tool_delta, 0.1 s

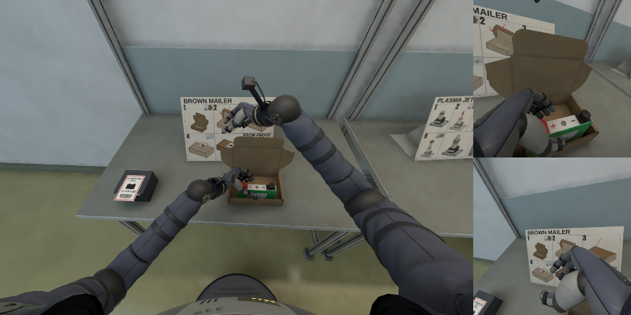R -35 374 451, -73 68 -1, 5 7 100, 22, tips 16 21 124, 15 72 125, 6 44 74, -10 40 66, -22 39 60. L 54 574 342, 74 67 -6, -8 0 -100, 48, tips 15 -15 125, 21 -78 125, 4 -78 125, -13 -78 122, -27 -81 109. Base. Head 0 50. Camera 1502, 0 77 64, 100 0 0

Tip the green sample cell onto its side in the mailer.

R481482482499505519499t500500500i500500500m500500500r500500500l500500500 L510501461500501497501t500501500i500499500m500500500r500500500l500501500 B500500500
